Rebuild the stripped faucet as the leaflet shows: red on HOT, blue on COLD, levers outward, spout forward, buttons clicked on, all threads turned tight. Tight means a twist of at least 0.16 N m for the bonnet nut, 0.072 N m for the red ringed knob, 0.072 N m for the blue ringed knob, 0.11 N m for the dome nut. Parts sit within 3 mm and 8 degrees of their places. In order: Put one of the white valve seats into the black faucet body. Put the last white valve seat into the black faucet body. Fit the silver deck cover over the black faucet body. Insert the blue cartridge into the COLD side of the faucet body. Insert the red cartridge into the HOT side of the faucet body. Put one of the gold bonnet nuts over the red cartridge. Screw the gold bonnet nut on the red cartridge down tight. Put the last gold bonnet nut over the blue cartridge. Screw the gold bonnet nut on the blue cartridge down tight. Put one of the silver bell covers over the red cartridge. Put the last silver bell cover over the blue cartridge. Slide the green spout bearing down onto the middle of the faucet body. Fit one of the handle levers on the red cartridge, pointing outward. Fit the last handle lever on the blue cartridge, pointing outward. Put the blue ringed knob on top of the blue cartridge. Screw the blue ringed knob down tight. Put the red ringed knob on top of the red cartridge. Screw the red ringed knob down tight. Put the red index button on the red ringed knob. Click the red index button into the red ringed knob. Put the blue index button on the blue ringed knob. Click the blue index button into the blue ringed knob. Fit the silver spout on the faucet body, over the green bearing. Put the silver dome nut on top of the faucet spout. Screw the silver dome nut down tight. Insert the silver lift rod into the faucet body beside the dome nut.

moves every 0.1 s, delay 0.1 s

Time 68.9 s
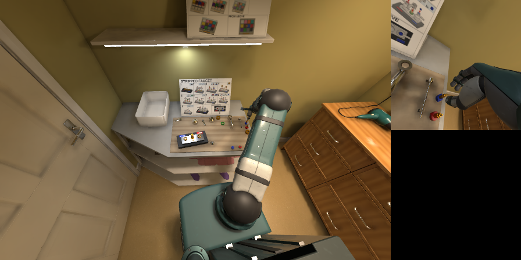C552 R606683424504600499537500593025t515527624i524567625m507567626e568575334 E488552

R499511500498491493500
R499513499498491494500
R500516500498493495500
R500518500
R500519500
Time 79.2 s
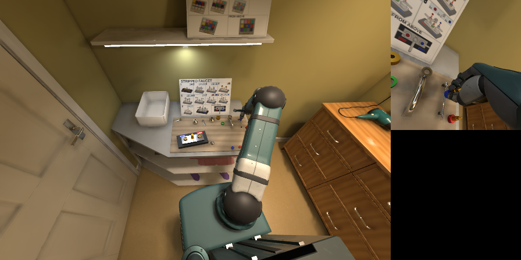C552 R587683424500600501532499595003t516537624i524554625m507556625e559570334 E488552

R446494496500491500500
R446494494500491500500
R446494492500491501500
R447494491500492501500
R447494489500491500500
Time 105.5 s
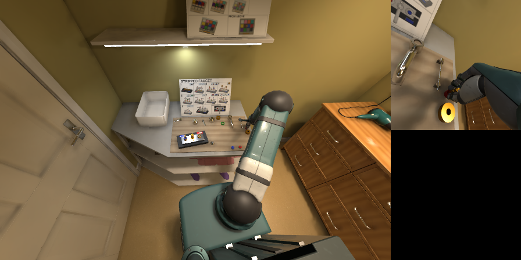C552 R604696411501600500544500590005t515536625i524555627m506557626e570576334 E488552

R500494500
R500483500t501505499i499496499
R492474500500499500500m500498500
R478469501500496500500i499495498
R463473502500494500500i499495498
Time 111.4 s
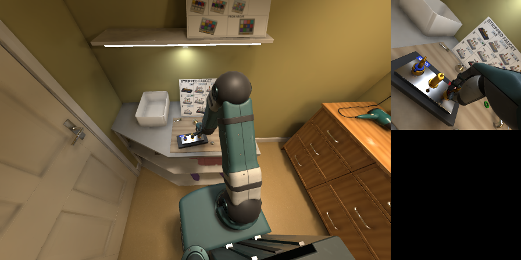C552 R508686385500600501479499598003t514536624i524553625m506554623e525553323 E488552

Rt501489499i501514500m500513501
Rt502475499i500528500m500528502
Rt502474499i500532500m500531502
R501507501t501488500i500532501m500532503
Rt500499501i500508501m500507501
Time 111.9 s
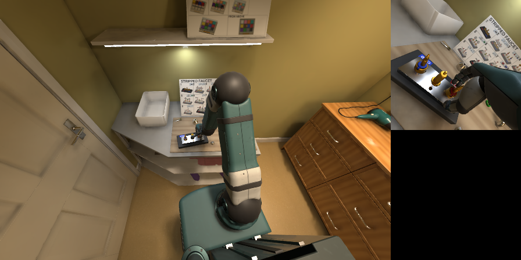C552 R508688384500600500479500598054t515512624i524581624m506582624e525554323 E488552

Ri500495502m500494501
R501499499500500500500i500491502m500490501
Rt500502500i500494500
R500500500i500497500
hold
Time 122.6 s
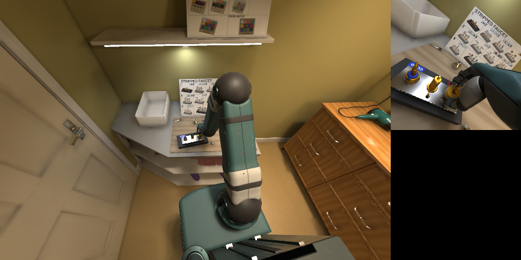C552 R508687385477597505511498599028t513524624i525566626m506567625e526555325 E488552

R504505493512535537500m500490497
R504506493516529536500
R503504494512517524500t505515497m500490498
R501502497505507510500
hold
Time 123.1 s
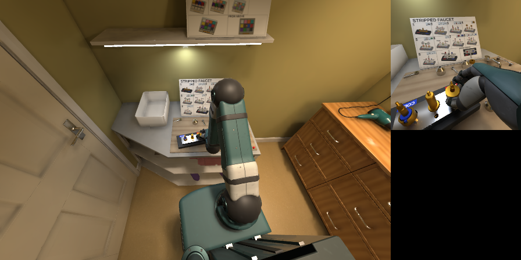C552 R509688384442571540556499583028t514525624i525567626m506568625e526565333 E488552

Ri497487496m500489496
R498500499498498498500t503512497i498490497m500491497
R496499501491489485500t501504499i500497499m500497499
R495497503485478471500t500499500i501501500m500501500
R494497503485469464500t499497500i500503500m500503501
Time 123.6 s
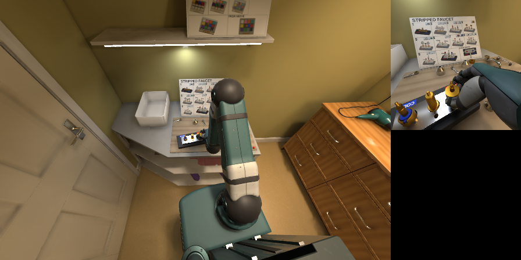C552 R509688384445576535552499585029t515524624i525568626m506568625e526563332 E488552

R493497503489463464500t499495500i500505500m500505500
R494497502494460466500t500494500i499508499m500506500
R495497501499459468500t500497500i499505499m500504499
R495499500504458470500i499502500m500501500
R494500498509458471500t500501500i499499500
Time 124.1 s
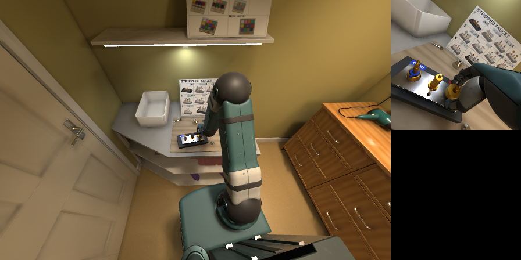C552 R509688384494600500488499599042t515518624i524576625m506575625e525554323 E488552

R495501496514459472500
R496502495517463474500i500499500
R497502496512477484500
hold
R500500500501499499500
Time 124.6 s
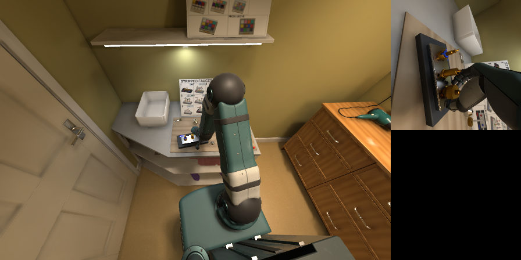C552 R508688384531590531429500571041t515519624i524575626m506575625e522555323 E488552

hold
hold
R500500500499501501500t500505500i500494500m500495500
R500499500498502501500
R499499501498502502500i500494500m500495500
R499500501498503502500t500504500i500494500m500499500
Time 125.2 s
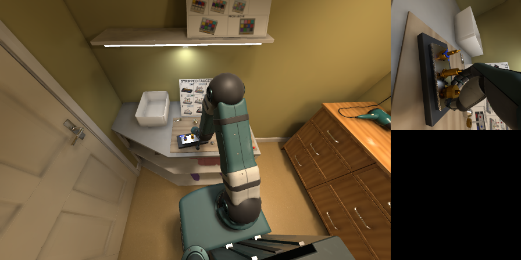C552 R508688384531591529430500572032t515523624i524570626m506571626e522555323 E488552

R500500500497504503500t500499500i500494500
R501499501496508506500t501502499i500498499m500498499
R503499502491519513500t501509498i499496498m500495498
R505499503487531521500t501512497i499495498m500494498
R505499503488538526500
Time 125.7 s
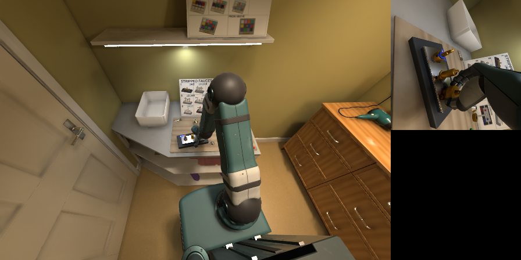C552 R508688384524595518442499582030t515524624i524567625m507570625e523554323 E488552

R505499502491540527500t501511498i499493498m500493498
R506500501495539528500t502509499i499494499
R506501499499538529500t502510498i498493498
R506502497504537530500t502512497i498493498m499493498
R506503496508535532500t502514497i498492498m499492498
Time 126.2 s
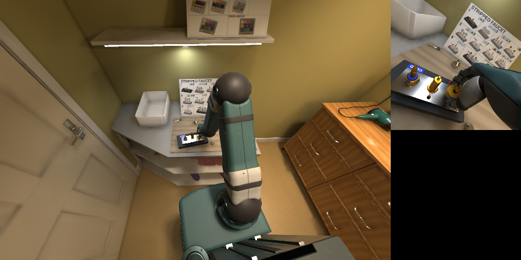C552 R508688384474596505516499599028t514525624i524567625m507570625e526555325 E488552

R505504495513532534500
R505504494516527533500
R503503495511516522500
hold
hold
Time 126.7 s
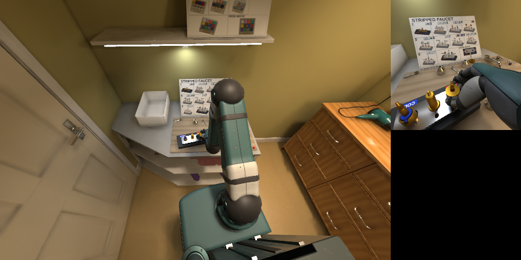C552 R509688384442571540557500582029t515525624i524569626m506569625e526565334 E488552

R500500499501500500500
hold
hold
R497498501492489484500t501511497i499492498m500495499
R495497504484476469500t500504499i500497499m500498499
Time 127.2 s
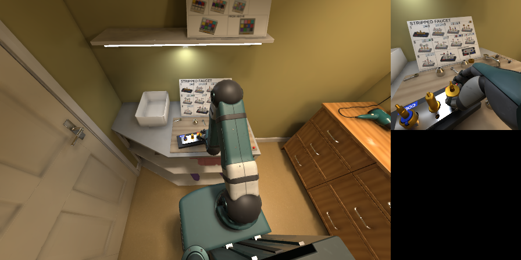C552 R509688384442571540556500583029t515525624i524569626m506569625e526563332 E488552

R494496504484468463500t499499500i500501500m500501500
R494496503489463464500t499496500i500504500m500503500
R494497502495460466500t499494500i500505500m500505500
R494498501500459468500t500495500i500505500m500505500
R495499499504458470500m501502500
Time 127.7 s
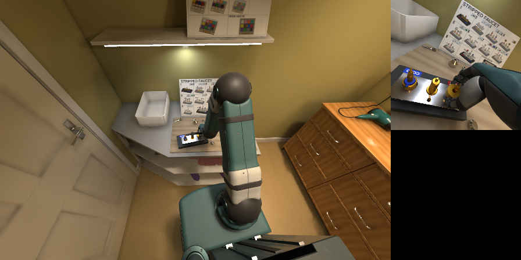C552 R508688384483598502504499600036t515522624i524572626m506573625e526554324 E488552

R495500498509458471500t500499500i500501500
R496501497514459472500
R496502495517463474500
R497502496512477484500
R499501498505491494500
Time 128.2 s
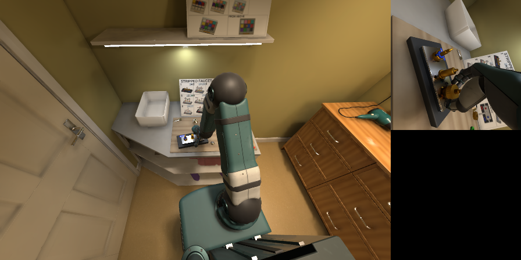C552 R508688384530591529431499573041t515519624i524575626m507575625e522555323 E488552

hold
hold
R500500500499501501500t500505500i500494499m500496500
R500500501498502502500
R500500501498503502500t500505500i500494500m500496500
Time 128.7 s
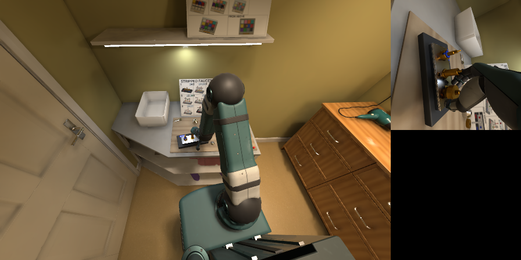C552 R508688384531590531429500571039t515520624i524574626m506574625e522555324 E488552

R500499501498503502500t500504500i500496500m500496500
R501499500497504503500t500499500i500496500m500495500
R501499501495508506500t500503500i499499500m500499500
R503499502491519513500t501509498i499497499m500497498
R504499503487531521500t501516496i499494498m500494497
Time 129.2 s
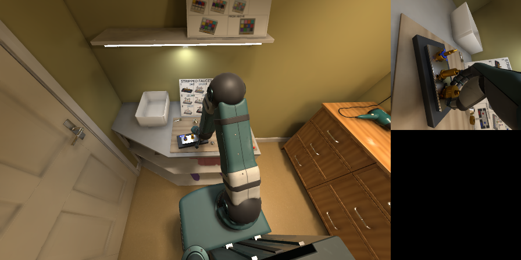C552 R508688384526594521438500579031t515523625i524568625m507570626e523554323 E488552

R505499503488538526500t502515496i499493498
R505499502491539527500i499492498m499492498
R506500501495539528500
R506500499499539529500
R506501498504537531500i498492498
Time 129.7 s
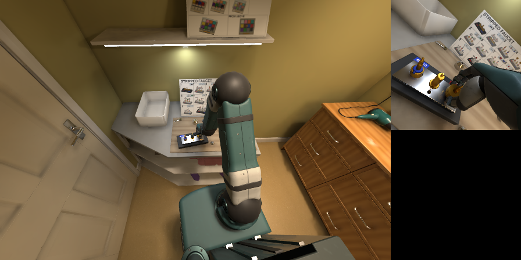C552 R508688384484599501502499600028t515526624i525568625m506570625e526555324 E488552

R506503496508535532500
R505504495513532534500
R505504495516527533500
R503503496511516522500
R501501497505506509500
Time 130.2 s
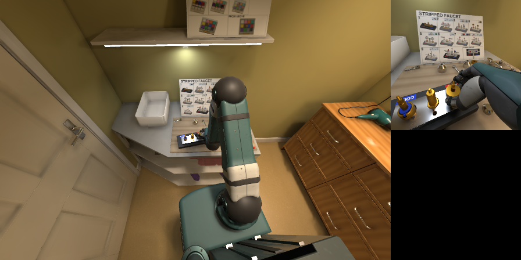C552 R509688384445575536553499585029t515525624i524569625m506569624e526563332 E488552

hold
hold
hold
R497499502491489484500t501507498i499495499m500497499
R496497505484476468500t500499500i500499500m500499500
